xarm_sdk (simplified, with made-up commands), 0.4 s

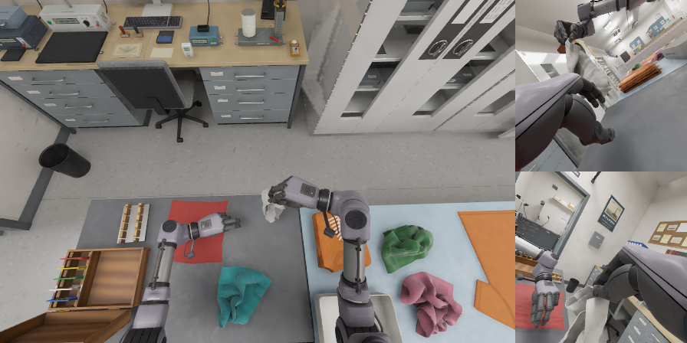R 393 -55 1141, 12 64 -76, 37 68 64, 0, tips 14 37 125, 21 49 125, 5 50 126, -12 43 56, -28 40 51. L 353 98 895, 16 -62 -77, -19 74 -64, 52, tips 15 -13 124, 24 -80 125, 5 -80 125, -11 -40 66, -27 -38 60. Base. Camera 220 -2 1737, 41 -1 -91, -3 -100 0
right.set_servo_cartesian([393.2, -55.1, 1140.9, 139.9, -8.8, 159.0])
right.set_gripper_position(0)
right.move_thumb(14.3, 37.3, 125.4)
right.move_index(20.6, 49.2, 125.1)
right.move_middle(5.0, 50.3, 126.4)
right.move_ring(-11.8, 43.5, 55.5)
right.move_little(-27.7, 40.0, 50.6)
left.set_servo_cartesian([353.4, 97.8, 895.1, -140.0, 0.1, -165.3])
left.set_gripper_position(457)
left.move_thumb(15.3, -13.5, 124.1)
left.move_index(23.5, -80.1, 125.2)
left.move_middle(5.0, -80.2, 124.9)
left.move_ring(-11.3, -40.1, 66.0)
left.move_little(-27.0, -37.7, 60.0)
base.move(0.0, 0.0, 0.0)

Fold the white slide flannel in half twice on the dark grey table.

right.set_servo_cartesian([339.3, -86.8, 1120.8, 141.7, -5.3, 167.0])
right.move_thumb(18.4, 68.3, 112.3)
right.move_index(19.7, 35.3, 119.6)
right.move_middle(5.0, 36.3, 118.1)
right.move_ring(-11.6, 43.6, 55.5)
right.move_little(-27.4, 39.7, 50.9)
left.set_servo_cartesian([353.5, 98.2, 895.1, -140.1, 0.1, -165.3])
left.set_gripper_position(461)
left.move_thumb(15.2, -13.5, 124.1)
left.move_index(23.3, -80.2, 125.2)
left.move_middle(5.0, -80.3, 124.5)
left.move_ring(-11.3, -40.1, 66.7)
left.move_little(-27.0, -37.5, 60.3)
base.move(0.0, 0.2, 0.0)
